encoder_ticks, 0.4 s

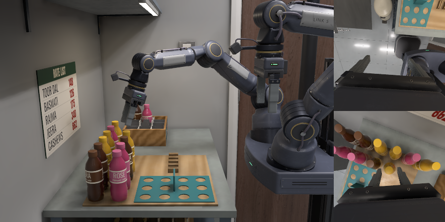R joints -27 61 10 44 -29 68 10, 646 84 210, 30 15 -94, 44 -90 0, 45. L joints -8 -26 -15 104 -27 98 -10, 218 383 335, 0 0 -100, 0 -100 0, 110. Torso joints 536. Base. Camera 437 1218 510, 5 -97 -23, -100 -5 -2
1746,2742,2158,2548,1717,2816,2167,45,1954,1750,1873,3232,1741,3164,1930,110,536,0,0,2048

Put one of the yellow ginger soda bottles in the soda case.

1747,2749,2155,2560,1716,2796,2174,45,1954,1750,1873,3232,1741,3165,1930,110,536,0,0,2048
